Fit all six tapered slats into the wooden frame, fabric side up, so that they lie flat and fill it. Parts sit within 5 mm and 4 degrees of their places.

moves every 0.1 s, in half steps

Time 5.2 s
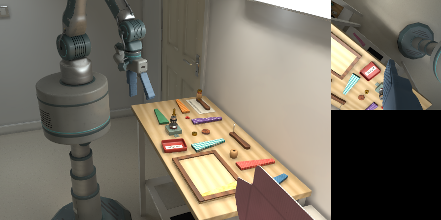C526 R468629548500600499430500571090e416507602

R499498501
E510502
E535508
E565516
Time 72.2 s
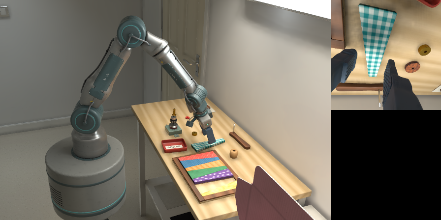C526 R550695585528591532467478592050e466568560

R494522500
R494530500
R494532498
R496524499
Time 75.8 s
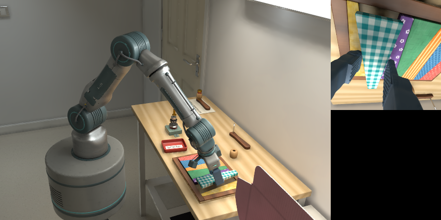C526 R549695510530590531470477593042e467575527

hold
R498498502
hold
R496504501500500502500
R492510498497500505500
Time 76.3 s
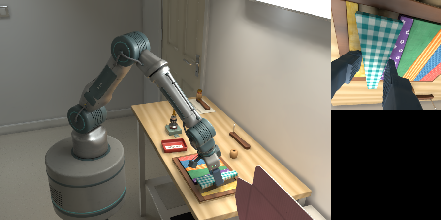C526 R549696510529591531471478593042e468575527

R492516498497500505500
R494518501497500503500
R494516501
R496508499500500502500
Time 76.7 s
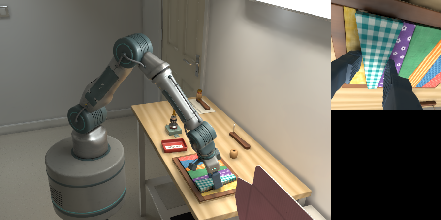C526 R548699510526592529471478593042e470577526

R500502500
R502500502
R502498502502500498500
R498498500503500497500
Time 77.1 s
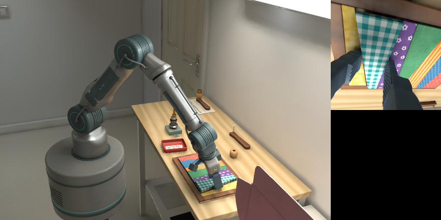C526 R548700510526592531471477593042e471577526

R498498500503500497500
R498498500503502497500
hold
hold
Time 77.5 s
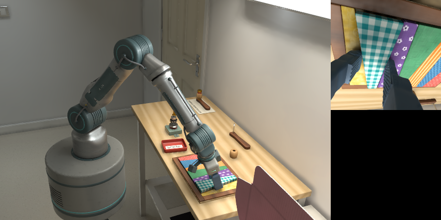C526 R548700510528591532471477593042e470577525

hold
R496498501500498500510
R496498501500498500509
R498498500500500500500
hold
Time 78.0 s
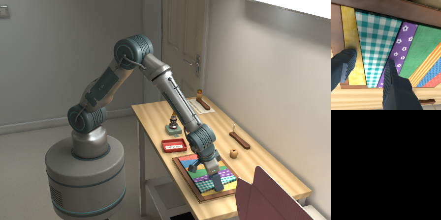C526 R548700510528591532471477593051e470577525

hold
hold
R498476502
R496452501498500500513
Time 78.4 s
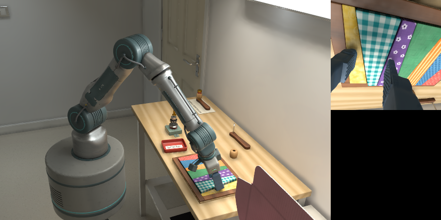C526 R549697510528591531471477593051e470577526

R485424503490502498500
R474408505482504496528
R464406507475504493500
R459412508471504494500
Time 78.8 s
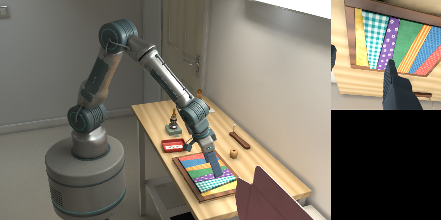C526 R544682511531593520473489596079e456567535

R459416507471506493500
R466418506473506493500
R476434504482502498500
R487454501492500500500
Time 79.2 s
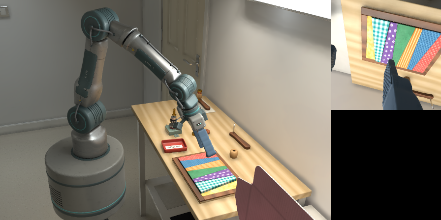C526 R537665512536593501476508597079e440559547

R496476499
hold
hold
hold
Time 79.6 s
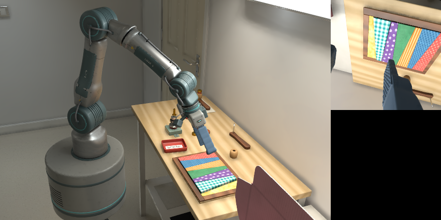C526 R537663512535594501476508597079e438558548

hold
hold
hold
hold
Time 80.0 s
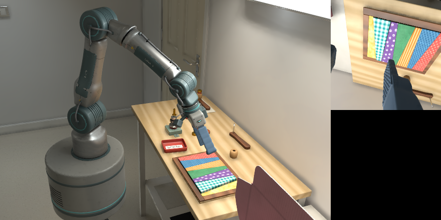C526 R537663512535594501476508597079e438558548

hold
hold
hold
hold
